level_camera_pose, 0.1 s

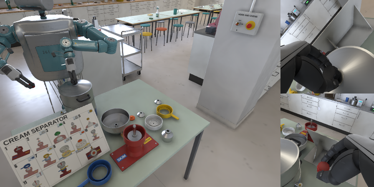R -592 463 749, 36 87 34, 69 0 -72, 20, tips 14 28 125, 21 63 126, 5 64 125. L -417 519 881, 0 100 -1, -46 0 89, 29, tips 15 -24 124, 20 -68 125, 4 -68 125. Base. Camera 824, 0 57 82, 100 0 0
R352616437536587534569500428020t500500500i500500500m500500500 L396630470500600499454500589029t500500500i500500500m500500500 B500500500

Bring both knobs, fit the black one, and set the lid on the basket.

R352616437536587534569500428005t503517495i499487496m500496498 L396629470500600499458500591014t504472490i500519494m500510497
